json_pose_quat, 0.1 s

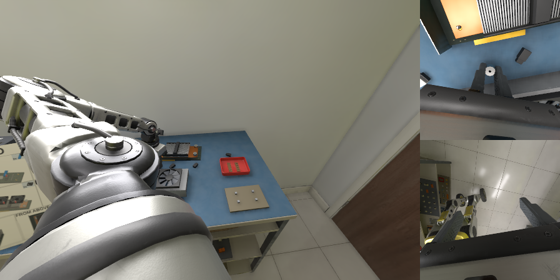R 280 -356 1143, 0 0 -100, 0 -100 0, 110. L 135 608 876, 0 0 -100, 54 -84 0, 18. Base. Head 57 36. Camera 88 74 1360, 44 68 -58, 84 -54 0
{"right": {"position": [0.280, -0.356, 1.143], "rotation": [0.000, 1.000, 0.000, 0.000], "gripper": 0.110}, "left": {"position": [0.135, 0.608, 0.876], "rotation": [0.001, 0.959, 0.283, -0.002], "gripper": 0.018}, "base": [0.000, 0.000, 0.000], "head": [1.000, 0.620]}

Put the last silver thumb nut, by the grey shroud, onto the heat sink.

{"left": {"position": [0.135, 0.609, 0.894], "rotation": [0.002, 0.883, 0.470, -0.001], "gripper": 0.000}, "head": [0.997, 0.620]}
